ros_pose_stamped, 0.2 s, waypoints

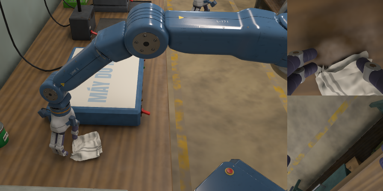R 659 -225 942, 0 0 -100, 0 100 0, 126, tips 0 -75 146, 12 74 147, -12 74 147. L 514 626 830, -2 4 -100, 44 -90 -5, 56, tips 0 40 146, 12 -33 147, -12 -33 147. Camera -88 850 1549, 55 -52 -65, -68 -73 1
right_pose: {position: {x: 0.6589, y: -0.2247, z: 0.9415}, orientation: {x: 0.000, y: -1.000, z: 0.000, w: 0.002}}
right_gripper: {position: 0.1261}
right_thumb: {thumb_x: 0.0000, thumb_y: -0.0749, thumb_z: 0.1456}
right_index: {index_x: 0.0115, index_y: 0.0736, index_z: 0.1467}
right_middle: {middle_x: -0.0115, middle_y: 0.0736, middle_z: 0.1467}
left_pose: {position: {x: 0.5136, y: 0.6259, z: 0.8299}, orientation: {x: -0.973, y: -0.228, z: 0.005, w: 0.024}}
left_gripper: {position: 0.0558}
left_thumb: {thumb_x: 0.0000, thumb_y: 0.0396, thumb_z: 0.1460}
left_index: {index_x: 0.0115, index_y: -0.0335, index_z: 0.1468}
left_middle: {middle_x: -0.0115, middle_y: -0.0332, middle_z: 0.1465}

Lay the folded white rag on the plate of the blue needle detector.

right_pose: {position: {x: 0.6588, y: -0.2251, z: 0.9419}, orientation: {x: 0.000, y: -1.000, z: 0.000, w: 0.001}}
left_pose: {position: {x: 0.5130, y: 0.6262, z: 0.8470}, orientation: {x: -0.974, y: -0.226, z: 0.004, w: 0.026}}
left_gripper: {position: 0.0514}
left_thumb: {thumb_x: 0.0000, thumb_y: 0.0345, thumb_z: 0.1460}
left_index: {index_x: 0.0115, index_y: -0.0313, index_z: 0.1468}
left_middle: {middle_x: -0.0115, middle_y: -0.0311, middle_z: 0.1465}
